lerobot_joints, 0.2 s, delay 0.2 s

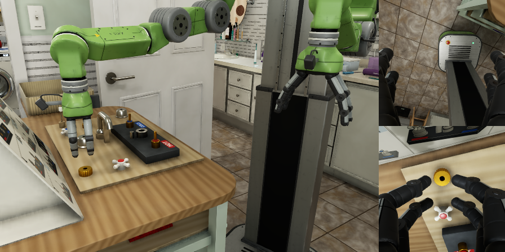R joints 8 33 37 18 146 107 -100, 645 -274 86, 0 0 -100, -53 -85 0, 27, tips 18 -21 146, 18 21 147, -18 21 146, -18 -21 147. L joints -1 -65 96 85 68 -157 159, 337 193 199, 0 0 -100, 0 -100 0, 126, tips 18 74 147, 18 -74 147, -18 -74 147, -18 74 147. Torso joints 818. Base. Camera 1054 381 406, -75 -57 -34, -61 79 1
{"right_j1.pos": 7.7, "right_j2.pos": 33.4, "right_j3.pos": 37.0, "right_j4.pos": 18.1, "right_j5.pos": 145.8, "right_j6.pos": 107.3, "right_j7.pos": -99.7, "right_grip.pos": 21, "right_thumb_x.pos": 18.4, "right_thumb_y.pos": -21.4, "right_thumb_z.pos": 146.3, "right_index_x.pos": 18.4, "right_index_y.pos": 21.3, "right_index_z.pos": 146.8, "right_middle_x.pos": -18.4, "right_middle_y.pos": 21.5, "right_middle_z.pos": 146.4, "right_ring_x.pos": -18.4, "right_ring_y.pos": -21.4, "right_ring_z.pos": 146.8, "left_j1.pos": -1.0, "left_j2.pos": -65.1, "left_j3.pos": 96.2, "left_j4.pos": 85.2, "left_j5.pos": 68.1, "left_j6.pos": -157.3, "left_j7.pos": 159.0, "left_grip.pos": 100, "left_thumb_x.pos": 18.4, "left_thumb_y.pos": 74.0, "left_thumb_z.pos": 146.6, "left_index_x.pos": 18.4, "left_index_y.pos": -74.1, "left_index_z.pos": 146.5, "left_middle_x.pos": -18.4, "left_middle_y.pos": -74.1, "left_middle_z.pos": 146.5, "left_ring_x.pos": -18.4, "left_ring_y.pos": 74.1, "left_ring_z.pos": 146.5, "t1.pos": 818.4, "forward.pos": 0.0, "left.pos": 0.0, "turn_left.pos": 0.0}

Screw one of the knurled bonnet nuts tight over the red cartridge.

{"right_j1.pos": 7.6, "right_j2.pos": 34.2, "right_j3.pos": 34.7, "right_j4.pos": 17.6, "right_j5.pos": 147.2, "right_j6.pos": 104.5, "right_j7.pos": -104.0, "right_grip.pos": 21, "right_thumb_x.pos": 18.4, "right_thumb_y.pos": -21.4, "right_thumb_z.pos": 146.3, "right_index_x.pos": 18.4, "right_index_y.pos": 21.2, "right_index_z.pos": 146.3, "right_middle_x.pos": -18.4, "right_middle_y.pos": 21.4, "right_middle_z.pos": 147.1, "right_ring_x.pos": -18.4, "right_ring_y.pos": -21.6, "right_ring_z.pos": 146.9, "left_j1.pos": -0.9, "left_j2.pos": -65.1, "left_j3.pos": 96.1, "left_j4.pos": 85.2, "left_j5.pos": 68.1, "left_j6.pos": -157.3, "left_j7.pos": 159.0, "left_grip.pos": 100, "left_thumb_x.pos": 18.4, "left_thumb_y.pos": 74.0, "left_thumb_z.pos": 146.6, "left_index_x.pos": 18.4, "left_index_y.pos": -74.1, "left_index_z.pos": 146.5, "left_middle_x.pos": -18.4, "left_middle_y.pos": -74.1, "left_middle_z.pos": 146.5, "left_ring_x.pos": -18.4, "left_ring_y.pos": 74.1, "left_ring_z.pos": 146.5, "t1.pos": 818.4, "forward.pos": 0.0, "left.pos": 0.1, "turn_left.pos": 0.0}
